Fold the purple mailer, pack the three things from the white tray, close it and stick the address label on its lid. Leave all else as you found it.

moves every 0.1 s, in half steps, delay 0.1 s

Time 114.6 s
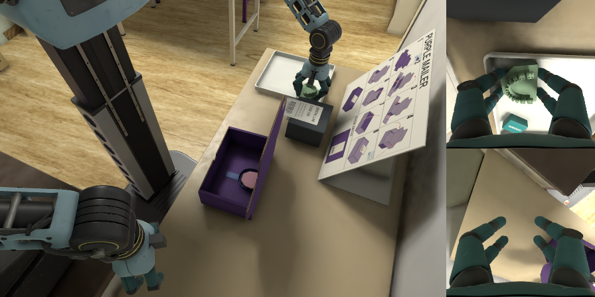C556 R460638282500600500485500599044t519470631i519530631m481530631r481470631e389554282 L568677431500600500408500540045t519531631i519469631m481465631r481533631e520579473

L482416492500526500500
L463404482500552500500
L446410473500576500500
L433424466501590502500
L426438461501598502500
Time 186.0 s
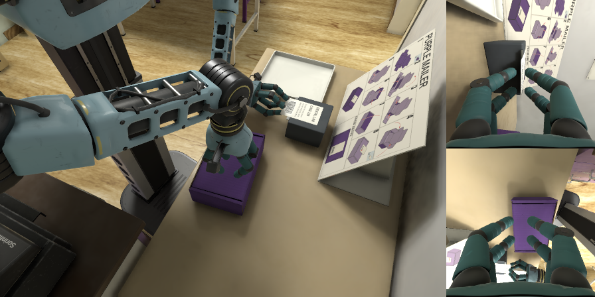C556 R500630330503600499405503532020t519482631i519518631m481518631r481482631e436552291 L541665404590511458510401496009t519512631i519487631m481487631r481513631e497598472

Lt500495500i500505500m500505500r500495500
Lt500495500i500505500m500505500r500495500
Lt500495500i500505500m500505500r500495500
L497496499t500498500i500503500m500503500r500497500
L490482503t500497498i500505497m500505497r500495497
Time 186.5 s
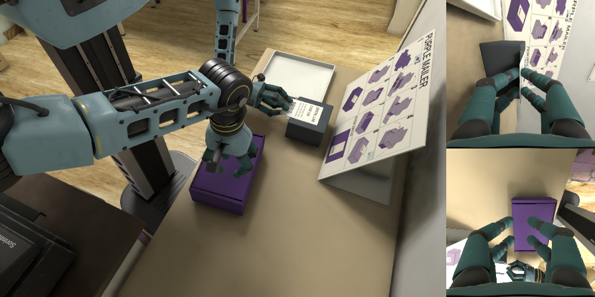C556 R499629330503600499405503532020t519482631i519518631m481518631r481482631e436552291 L542664403590511458510401496000t519507632i519492632m481493631r481507632e498598472

L482462505t500493496i500511494m500511494r500489494
L466436501t500490494i500516491m500515491r500485491
L446418489501500502500t500491495i500515492r500487493e512472534
L425418452503498505500m500514493
L405430416505496509500t500492496
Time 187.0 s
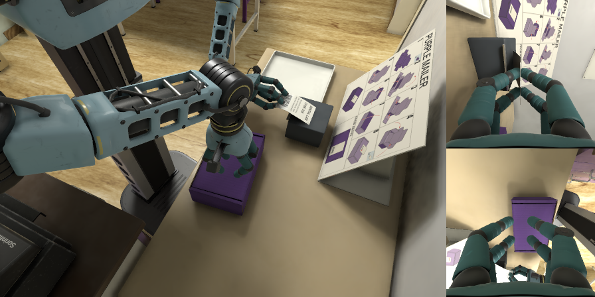C556 R499629330503600499405503532020t519482631i519518631m481518631r481482631e436551291 L535653401590513458512401495000t519505630i519494630m481494630r481506630e499593478

L389442390504494511500i500514493
L378450380505494513500
L373458378505494513500
L371466379506494515500e428560398
L369480380506494515500e420554384
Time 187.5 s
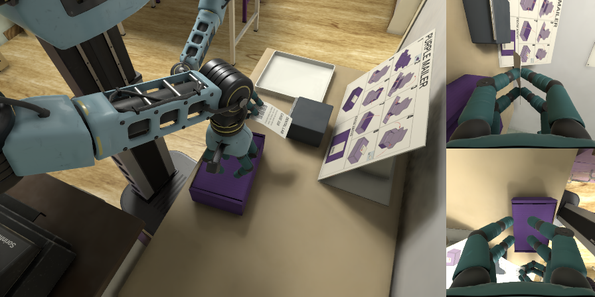C556 R499630330503600499405503532020t519482631i519518631m481518631r481482631e436551291 L511644378590523463521403492000t519505630i519494630m481494630r481505630e488604465

L371494379506494515500
L378512383506494515500
L389524390506494515500
L418522418504496511500
L449516450502498508500
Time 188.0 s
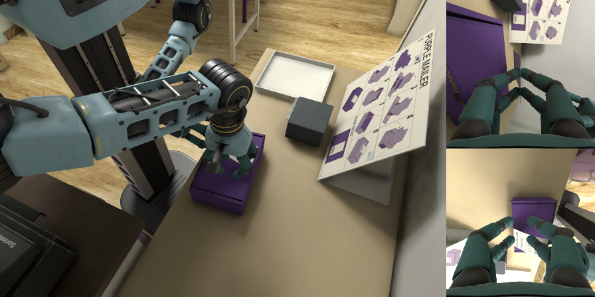C556 R499630330503600499405503532020t519482631i519518631m481518631r481482631e436551291 L488646356589532469530405489000t519505630i519494630m481494630r481505630e471610440

L477508479
hold
hold
hold
hold
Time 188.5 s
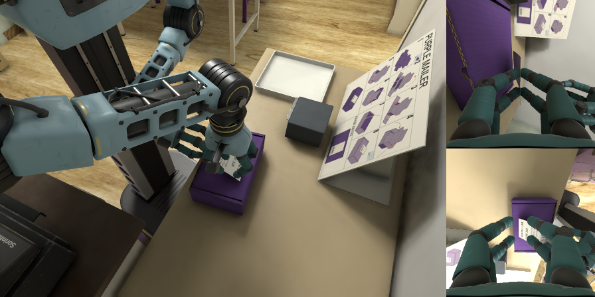C556 R499630330503600499405503532020t519482631i519518631m481518631r481482631e436551291 L486647353589534469532406489000t519505630i519494630m481494630r481505630e468610437

hold
hold
hold
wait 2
R510538531 L502518503502500503500
R521578559 L505536504502500508500
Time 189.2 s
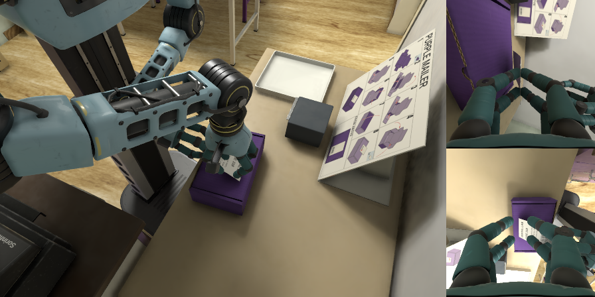C556 R500631331503600499405503532020t519482631i519518631m481518631r481482631e437552292 L486648353589535469533406489000t519505630i519494630m481494630r481505630e468610437

R531608581500502500500 L500548504503500510500
R534618586 L498550505502500508500
R528618571 L494542506502500508500
R518612549 L495534503
R508588527 L495522503
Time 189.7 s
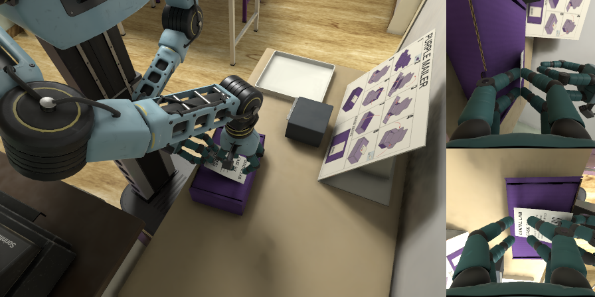C556 R506653345502600499406502533020t519482631i519518631m481518631r481482631e447566305 L485657353587540470538408487000t519505630i519494630m481494630r481505630e467610436

R502562512
R500536504 L498506501501500502500
R499522503
hold
hold
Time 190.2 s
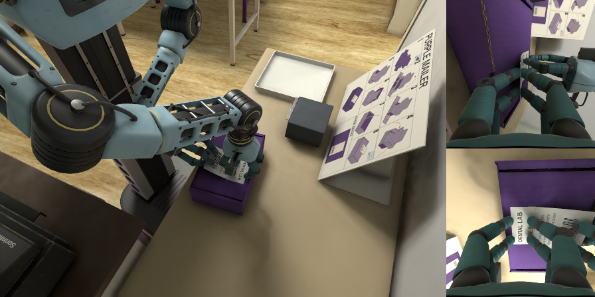C556 R506661346503600499406503533020t519482631i519518631m481518631r481482631e448570309 L485659353586541470538409487000t519505630i519494630m481494630r481505630e467610435

hold
hold
Lt500496498i500508496m500507496r500494497
Lt500501500i500499500m500499500r500499500
Rt500500501 Lt500502500i500498500m500498500r500502500
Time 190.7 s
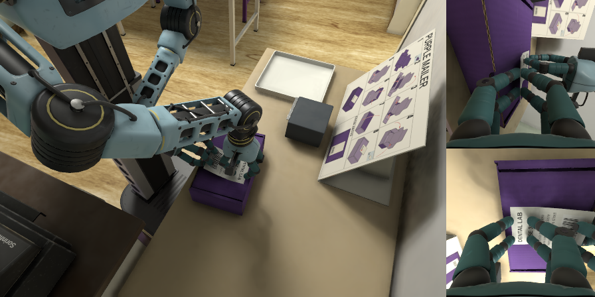C556 R506661346503600499406503533020t519482631i519518631m481518631r481482631e448571309 L485659353586541470539409487000t519506630i519493630m481493630r481506630e467610435

Lt500504500i500496500m500496500r500504500
Lt500508500i500492500m500492500r500508500
Ri500500501 Lm500490500r500508500
Lt500505501m500488501r500506501
Lt500503501m500488502
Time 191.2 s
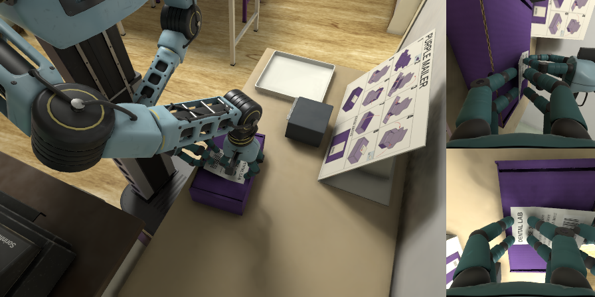C556 R506661346503600499406503533019t519482631i519518631m481518631r481482631e448570309 L485658353586541470539409487013t519514630i519485631m481491629r481514630e467610435

Lm500487503r500502501
Ri500500501m500499501 Lm500486503
L491504505m500485503
L482504508m500484503
Rt499499500 L466504512m500484503
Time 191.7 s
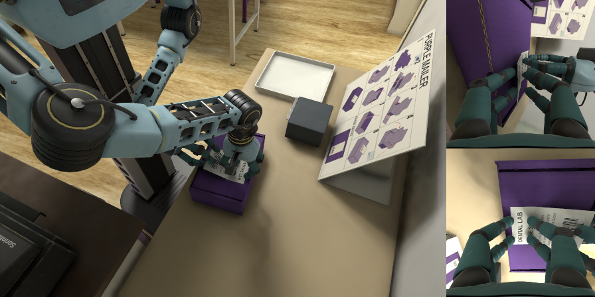C556 R506661346502600499406503533019t519482631i519518631m481518631r481482631e448570309 L485658354586541470539409487015t519516631i519484631m481488630r481516631e467610436

L447504520m500483502
L426504527
Rt500499500 L412500531m500484501
L427498525m500486502
L458498514m500500501
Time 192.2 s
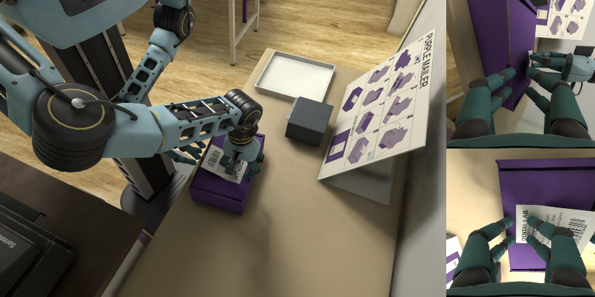C556 R506661346503600499406503533020t518481631i519517631m481517631r481482631e448571309 L472658358586541470539409487015t519516631i519484631m481473632r481516631e460610437

Lm500509499
Lm500512499
Rt501501500m500502500
hold
hold
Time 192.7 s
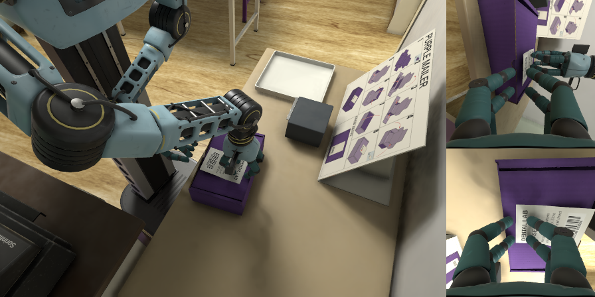C556 R506661346502600499406503533020t519482631i519517631m481517631r481482631e448571309 L470658359586541470539409487015t519516631i519484631m481483631r481516631e459609437

Rt500501500i500501501
hold
Rm500502501 L502500499
Ri500501501
hold
Rm500502501
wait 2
Ri500502501m500503501 L503492514501500502500
R497508499 L509484532
R494496501e499492494 L525472566500500500500
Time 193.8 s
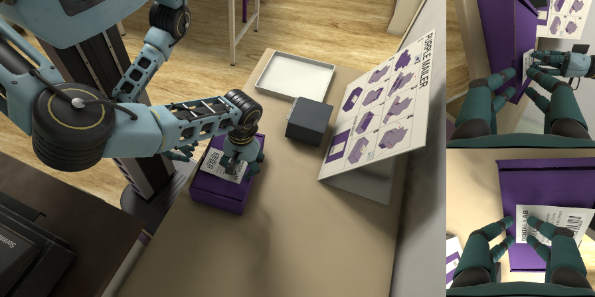C556 R506661346503600499406503533020t519482631i519518631m481518631r481482631e448571309 L470658360586541470539409486015t519516631i519484631m481484631r481516631e460610439

R486486503e497486486 L549462596498500497500
R475488509i500502501 L579458617496500493500
R469494510i500501500m500500499 L604456621497500490500e599482624
R469510506i500499499m500499499 L626460611e607468614
R476520495m500498499 L635462590
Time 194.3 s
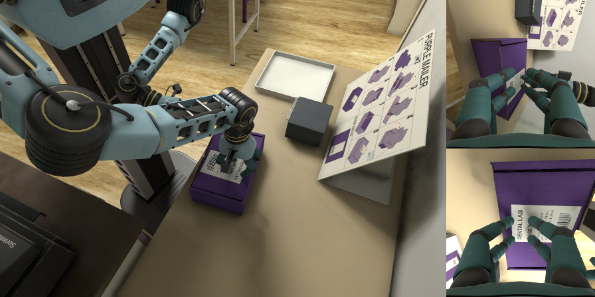C556 R503660347503600499406503533021t519482631i519519632m481520631r481482631e447569307 L484651379587539469537408487015t519516631i519484631m481484631r481516631e475608462

R486518492m500499500 L603472557
R491510496 L559482529
R486500503t500499500
R477490513
R463492520
